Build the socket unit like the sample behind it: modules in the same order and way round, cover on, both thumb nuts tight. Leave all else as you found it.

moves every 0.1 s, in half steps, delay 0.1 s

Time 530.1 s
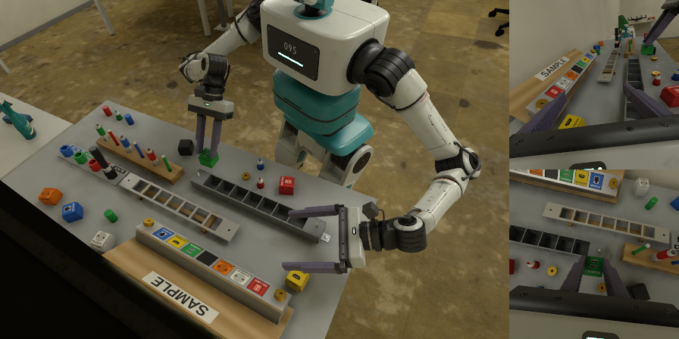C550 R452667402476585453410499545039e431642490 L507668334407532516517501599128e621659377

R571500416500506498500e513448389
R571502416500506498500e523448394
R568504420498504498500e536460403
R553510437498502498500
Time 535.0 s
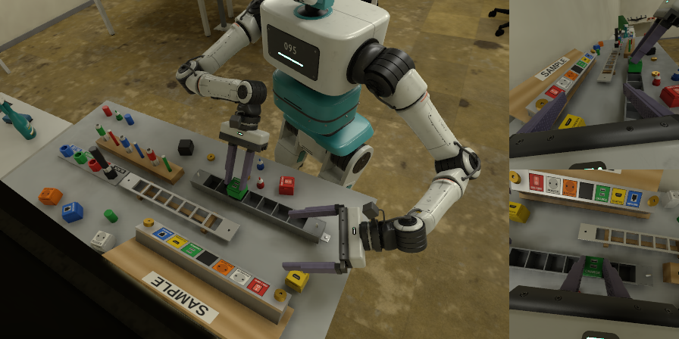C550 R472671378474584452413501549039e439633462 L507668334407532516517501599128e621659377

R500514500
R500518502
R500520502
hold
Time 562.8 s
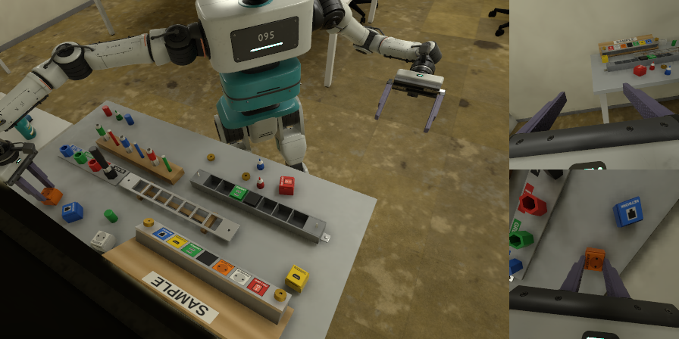C550 R315683389500600500489500401039e360603448 L596656416452532418414501551128e600655538

R522456496
R546440496500502500500
R570436494500504500500
R588444491500506500500
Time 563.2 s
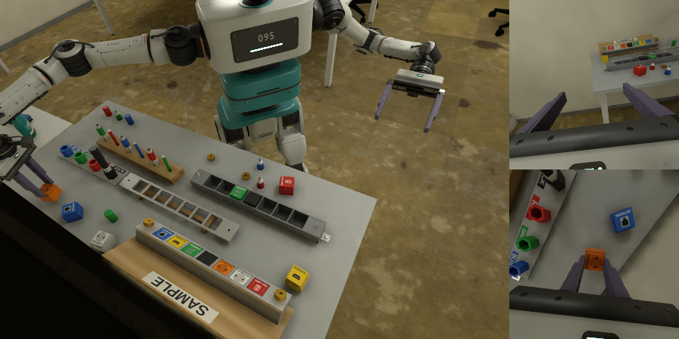C550 R323673388499600500488500401039e359601455 L596656416452532418414501551128e600655538

R598456490500506498500
R605474489502506498500
R609488487502506498500
R609498487500506498500
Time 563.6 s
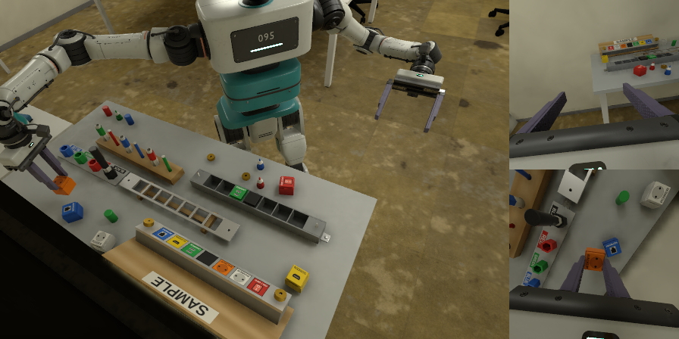C550 R344664386499600500483500401039e359598460 L596656416452532418414501551128e600655538

R609500487500508496500e500508494
R609500487500508498500
R609502485500508498500
R609502487502508498500
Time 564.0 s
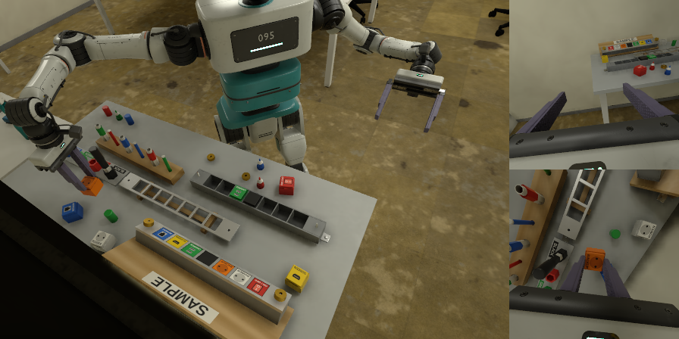C550 R368664383499600500478499402039e359599457 L596656416452532418414501551128e600655538

R609500487502508498500
R609500487500508498500
R607500489500508498500
R607500489500508500500
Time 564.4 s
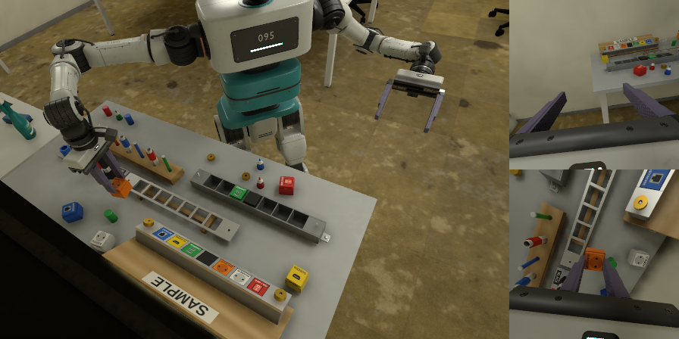C550 R392664380499600500472500404039e361603446 L596656416452532418414501551128e600655538

R607502487500510500500
R609500485500510500500
R607500487500508498500
R607500487500508498500
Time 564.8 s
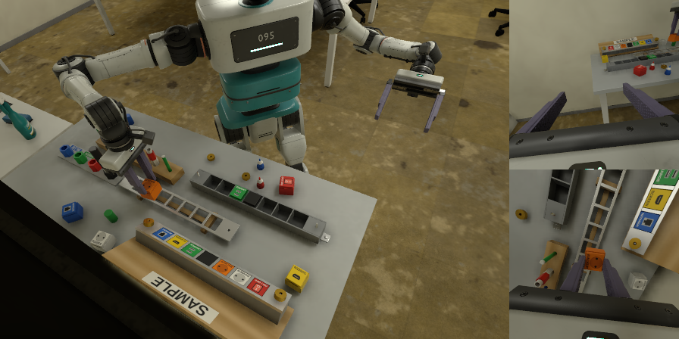C550 R416664377499600500466500406039e367610430 L596656416452532418414501551128e600655538

R607500487500508500500e552522419
R607500487500508500500
R607500487500508500500
R609500487500508498500
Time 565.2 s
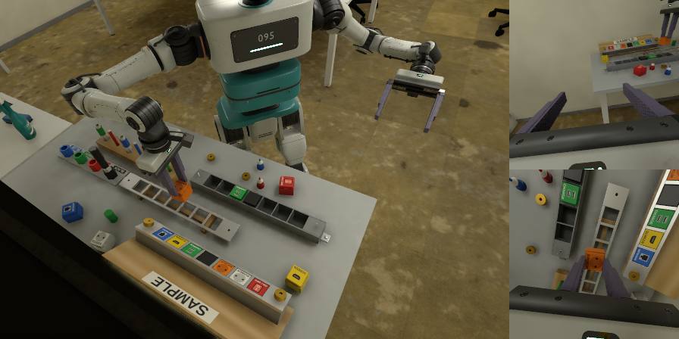C550 R439664374499600500460500408039e380615412 L596656416452532418414501551128e600655538

R607500487500508498500
R607500487500506500500e581494439
R607500487498506500500e586486445
R609502487498506498500e584478453
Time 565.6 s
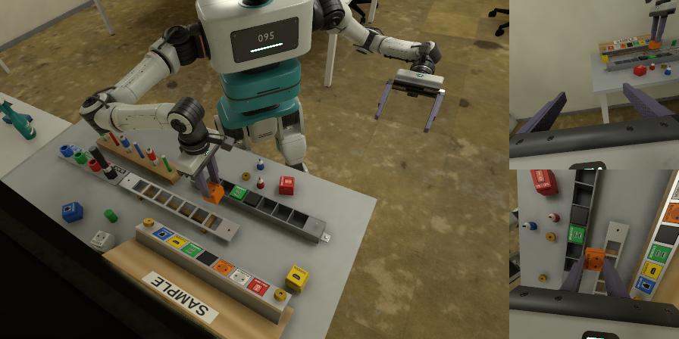C550 R463665371499600501455500411039e399615398 L596656416452532418414501551128e600655538

R607508487500506498500e585484461
R603514485500504498500e592492466
R597520488498504498500e588502475
R574524492e567510484
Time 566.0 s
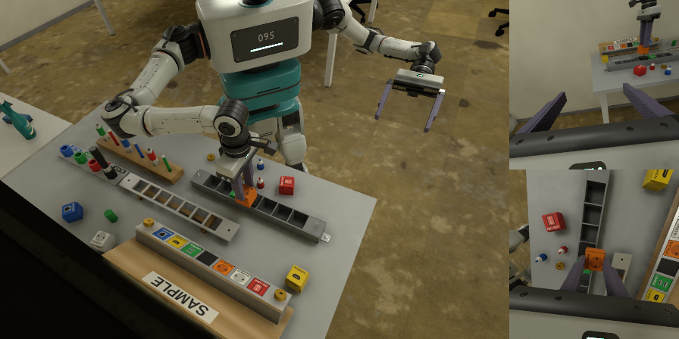C550 R486667368499600501451500413039e419613390 L596656416452532418414501551128e600655538

R544524494
R518520497
R506512500
R502506500500500500500
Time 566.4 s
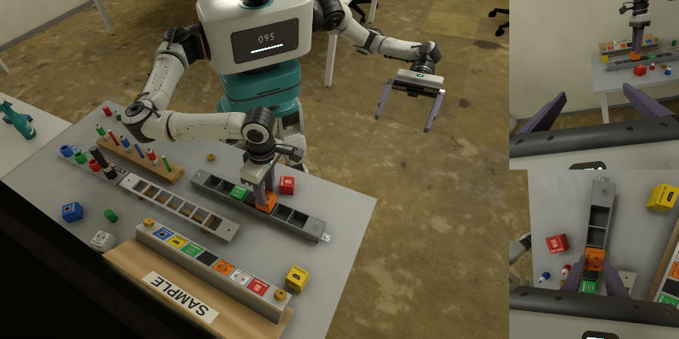C550 R495671367500600500451500413039e424614389 L596656416452532418414501551128e600656538

hold
hold
hold
R498500502
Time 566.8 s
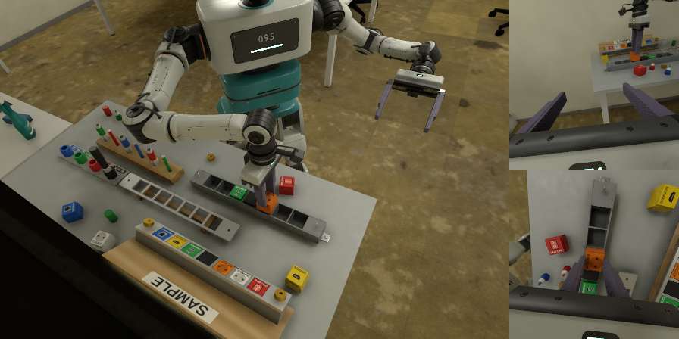C550 R495672367500600500451500413039e424615389 L596656416452532418414501551128e600656538

R498504502500502498500
R498510502
R500512500
R502514500
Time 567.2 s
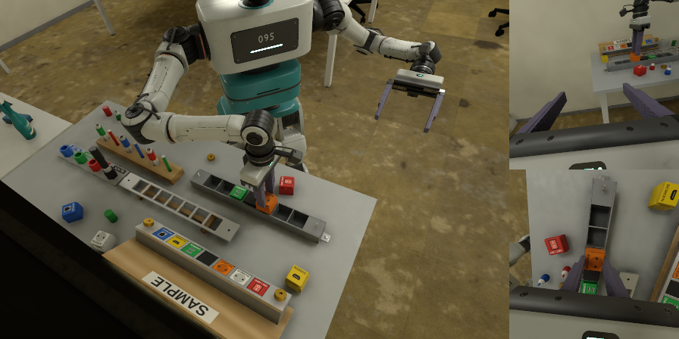C550 R495673367501600500450500413039e423616389 L596656416452532418414501551128e600656538

R500516500
hold
R500502500
hold
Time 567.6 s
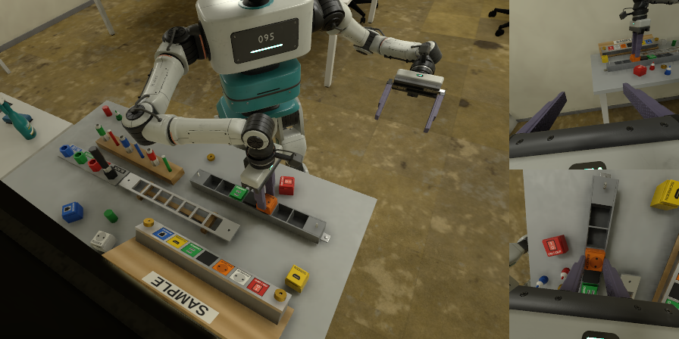C550 R495676367501600500450500413039e423617390 L596656416452532418414501551128e600656538

hold
R500510500
R500522500
R498526500
R500524500
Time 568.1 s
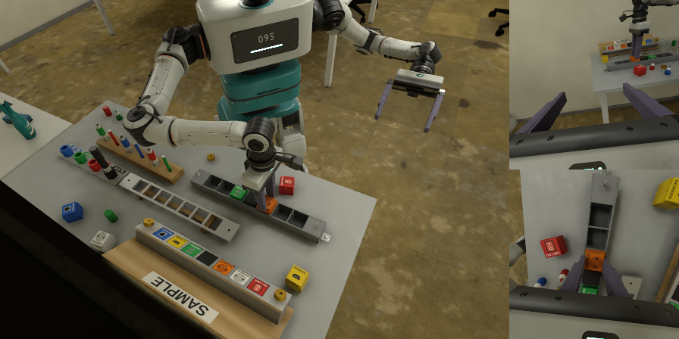C550 R495679367500600500450500413039e423618390 L596656416452532418414501551128e600656538

R500516500
R500510500498500500510
hold
hold
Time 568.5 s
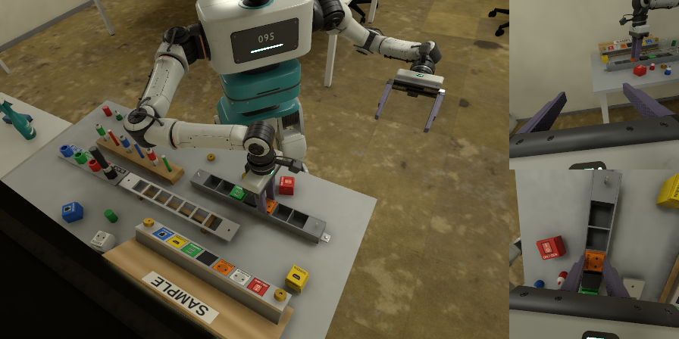C550 R495681368501600499450499413039e423619390 L596656416452532418414501551128e600656538

hold
hold
R500500500
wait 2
R507486509498496496500
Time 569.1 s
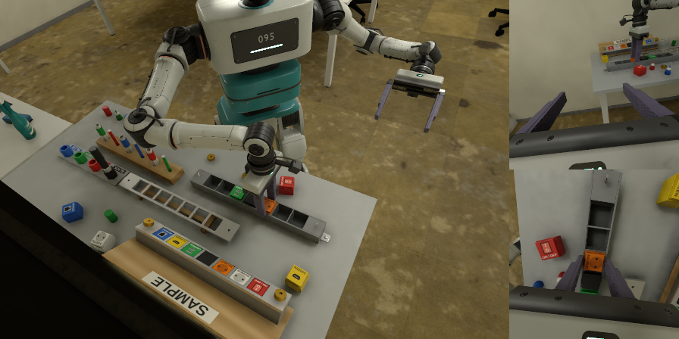C550 R495682367500600499450499413049e422620390 L596656416452532418414501551128e600656538

R514474519495492488509
R523474532488486473500
R530480542483478459500
R532484546480472449500
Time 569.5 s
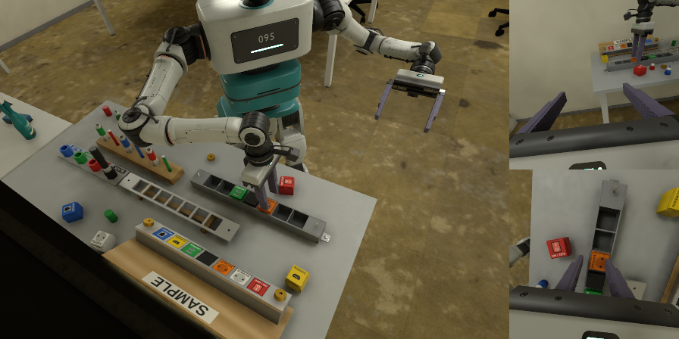C550 R499677373515599493457500410049e413621393 L596656416452532418414501551128e600656538

R532488548481468445500
R534492547486470447500
R534494545490474453500
R531500538493482468500
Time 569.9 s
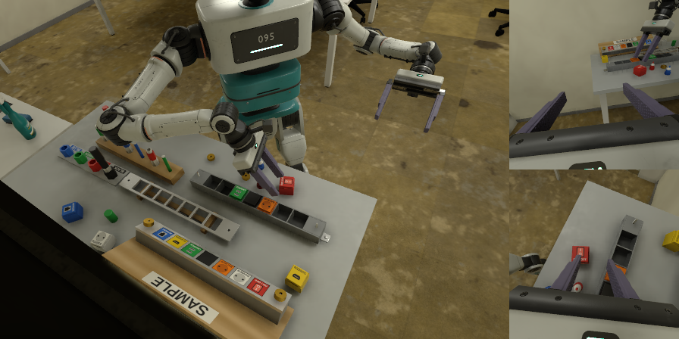C550 R506675383553584488478500402058e394627403 L596656416452532418414501551128e600656538

R526506526499492484500
R517506515502498494500
hold
hold
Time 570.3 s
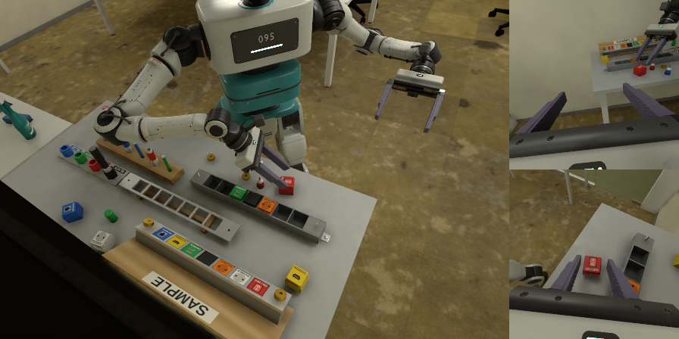C550 R510676388563577490484500401058e393630404 L596656416452532418414501551128e600656538

R498500500500500500500
R500502498
R506514500
R510524499500500498500
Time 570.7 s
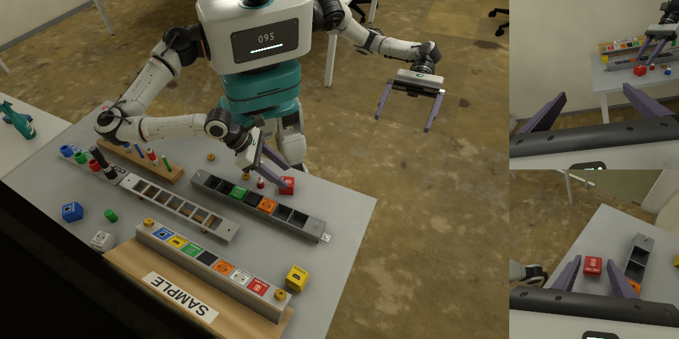C550 R510676388563577490484500401058e393630404 L596656416452532418414501551128e600656538

R510524499
R508520499
hold
hold
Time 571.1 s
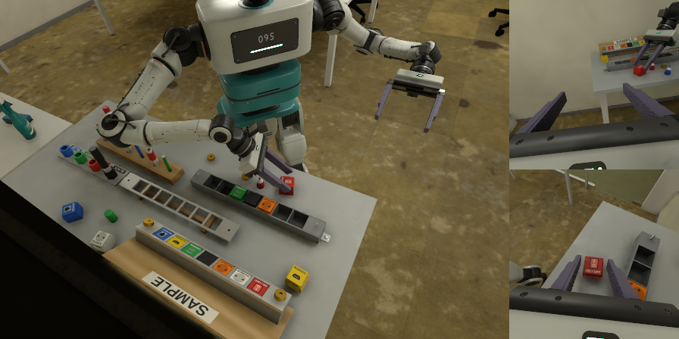C550 R512681388564576490484500401058e395632404 L596656416452532418414501551128e600656538

R500500500
R500500500500500500472
hold
hold
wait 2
